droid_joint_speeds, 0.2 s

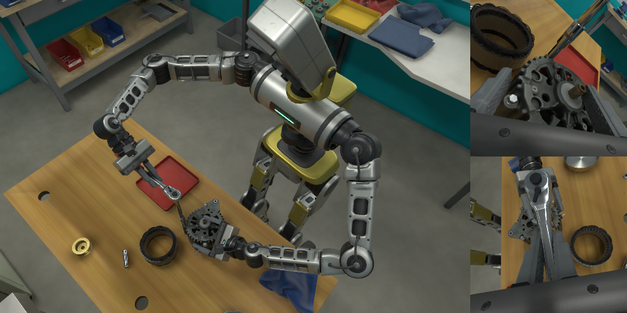R joints 85 49 -81 82 -53 79 -70, 486 -157 323, -12 69 -72, 99 17 -1, 13. L joints 41 38 -75 92 -53 19 -57, 444 -12 123, 27 -91 -33, -83 -39 39, 88. Torso joints 469. Base. Camera 655 383 1176, -39 -43 -82, -74 68 0

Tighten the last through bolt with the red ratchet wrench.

[-0.04, 0.48, -0.02, 0.79, -0.21, -0.66, 0.76, 1.00, -0.01, 0.00, 0.01, -0.01, 0.01, 0.01, -0.01, 0.56, 0.000, 0.000, 0.000, 0.00]
